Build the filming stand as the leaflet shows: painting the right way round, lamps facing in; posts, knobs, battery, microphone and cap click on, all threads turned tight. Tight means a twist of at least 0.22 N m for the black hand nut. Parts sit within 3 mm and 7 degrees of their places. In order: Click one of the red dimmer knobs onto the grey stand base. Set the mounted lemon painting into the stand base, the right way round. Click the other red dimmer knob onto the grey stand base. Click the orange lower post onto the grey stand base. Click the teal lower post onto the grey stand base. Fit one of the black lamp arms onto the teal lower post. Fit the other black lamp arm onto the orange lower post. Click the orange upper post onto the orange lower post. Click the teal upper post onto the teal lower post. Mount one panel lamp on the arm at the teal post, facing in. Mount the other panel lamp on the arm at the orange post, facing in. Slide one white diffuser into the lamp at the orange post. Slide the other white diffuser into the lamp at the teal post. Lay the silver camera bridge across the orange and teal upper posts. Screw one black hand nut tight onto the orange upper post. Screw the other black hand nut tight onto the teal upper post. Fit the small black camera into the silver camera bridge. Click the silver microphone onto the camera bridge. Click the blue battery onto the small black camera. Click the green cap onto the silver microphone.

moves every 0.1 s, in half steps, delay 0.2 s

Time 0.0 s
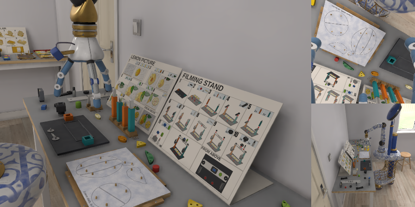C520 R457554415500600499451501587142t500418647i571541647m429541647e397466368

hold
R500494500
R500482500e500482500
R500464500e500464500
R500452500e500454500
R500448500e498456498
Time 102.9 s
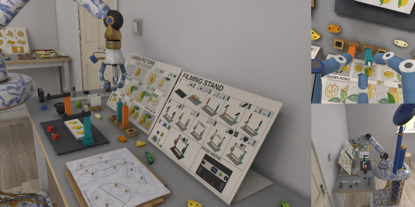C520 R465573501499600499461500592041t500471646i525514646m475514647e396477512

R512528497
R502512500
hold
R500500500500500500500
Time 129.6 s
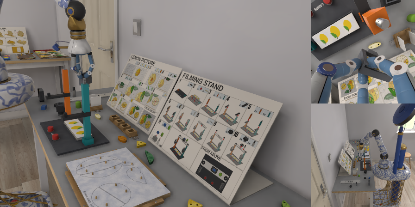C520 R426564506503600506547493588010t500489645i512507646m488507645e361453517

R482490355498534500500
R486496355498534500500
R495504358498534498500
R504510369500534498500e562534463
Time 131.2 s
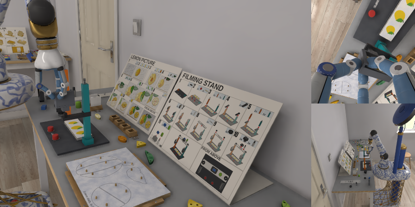C520 R424567450507600506586491551010t500489645i512507646m488507645e378463501

R500504500
hold
R500502500
hold
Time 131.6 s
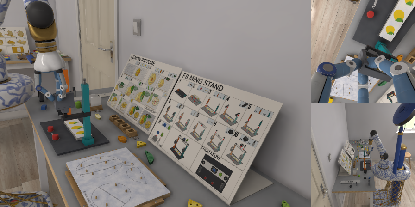C520 R423568450507599507587490549010t500489645i512507646m488507645e379463501

R500504500t500516491i476488483m521490486
hold
R500504500
R500506500
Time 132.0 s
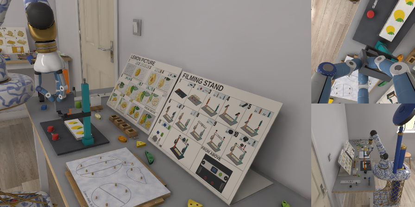C520 R423569450507599507587490549010t500489645i512507646m488507645e379463500

R500508500
R500510500
R500508500
R500506500
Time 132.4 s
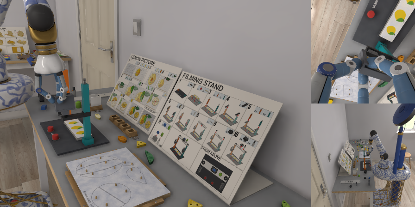C520 R424570450507600507587490549010t500489645i512507646m488507645e380464500

hold
R500502500
R500502502
R500504502
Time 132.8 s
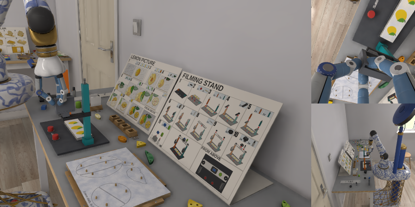C520 R424572450507599507587490549010t500489645i512507646m488507645e380464500

hold
hold
hold
R500500500t500508496i487494493m511495494
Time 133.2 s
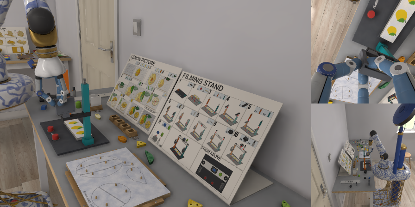C520 R424572450507599507587490549011t500488645i513507646m488507645e380464500

Rt500501500i499500500m501500500
Rt500499500i501500500m499500500
Rt500498500i501501500m499501500
Rt500498499i501501499m499501499
Rt500498499i502501499m498501499
Rt500490500i508505500m492505500
Rt500490501i509506501m491505501
Ri506504501m494503501
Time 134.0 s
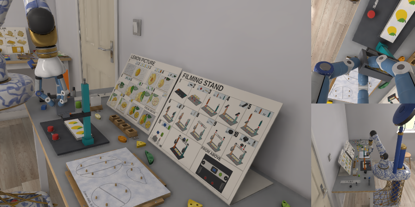C520 R424572450507599507587490549020t500484645i516509646m484509645e380464500

Ri502501501m498501501
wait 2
Rt500499500
hold
R498486500
R498462504500502500500
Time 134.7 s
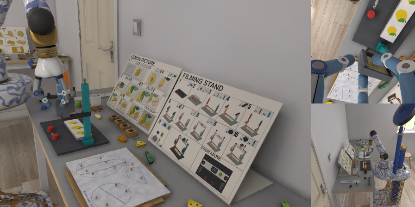C520 R424572450507599507587490549034t500475646i522513647m478512646e380464500

R490444523500510500500
R480438555500520502500
R469436584500530504500
R461436607502536504500
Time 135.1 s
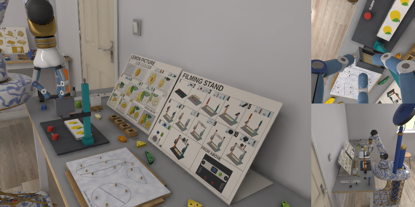C520 R421562456507600506590491543034t500475646i522513647m478512646e372459505

R455444618502536504500
R451456624505536506500
R452468628505538508500
R452476630505540508500
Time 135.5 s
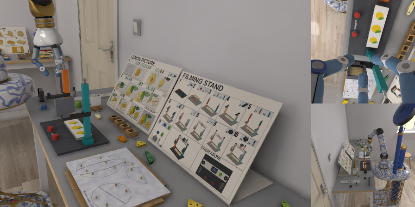C520 R412551479507600505598492518034t500475646i522513647m478512646e345449509

R452484630503540506500
R452494632503540506500
R452506634503540506500
R456516634503540506500
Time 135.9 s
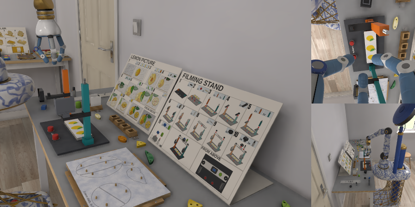C520 R401548505505600504599495489034t500475646i522513647m478512646e326449500

R458526631503538506500
R460536627503538506500
R460546627502538504500
R462550627502538504500
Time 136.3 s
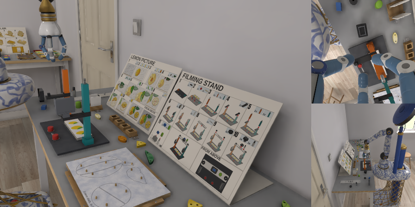C520 R392553532503600501592498461034t500475646i522513647m478512646e327449504

R459554625502538504500
R459556623502538504500
R461562619502536502500
R462570615502536502500
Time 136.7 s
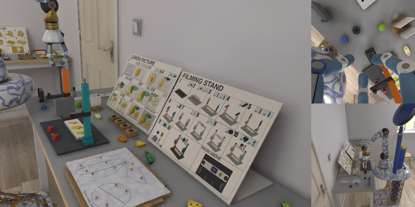C520 R383564558502600500578499438034t500475646i522513647m478512646e338449516

R466576608502534502500
R467582602502532502500
R471574584502528502500
R478558561502522502500
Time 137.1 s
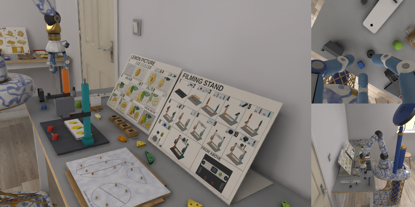C520 R376579580501600499560499420034t500475646i522513647m478512646e350454537

R486536536502514500500
R494516517
hold
hold
